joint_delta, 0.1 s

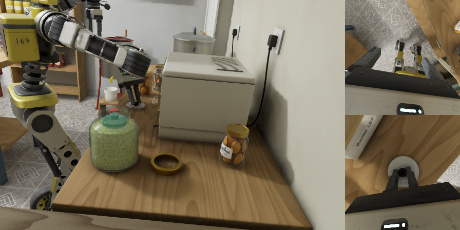R joints 66 56 -89 130 -123 107 -25, 323 -272 23, 7 -42 -90, -99 -17 0, 23. L joints 109 47 -77 125 -64 103 -97, 306 151 262, 0 0 -100, 0 -100 0, 110. Torso joints 427. Base. Camera -222 -1238 459, 57 72 -41, 80 -59 8

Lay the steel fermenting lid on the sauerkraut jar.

R511514516515522508505478 L500500500501500500501500 B500500500
